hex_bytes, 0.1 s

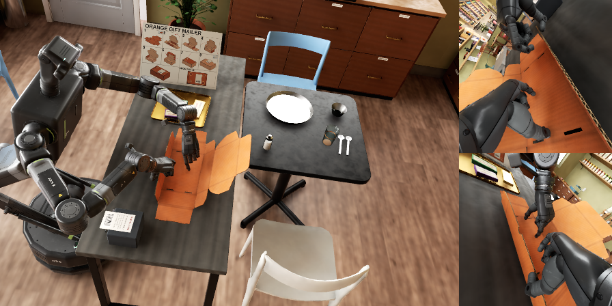R -113 1325 1037, 7 99 7, 77 -10 63, 31, tips 15 15 107, 16 78 107, 6 44 75, -10 41 66, -21 39 60. L -10 1368 1166, 18 98 1, -6 0 100, 54, tips 16 0 125, 16 -94 126, 6 -44 74, -10 -40 66, -22 -39 59. Base. Camera 1385, 10 74 67, 99 -13 0

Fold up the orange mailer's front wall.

7A176A7F780081C950AF880F80E80C8008008008008008008008008008008008008AF76E7E98008008008FC8008008007F97E380D800800800800800800800800800800800800
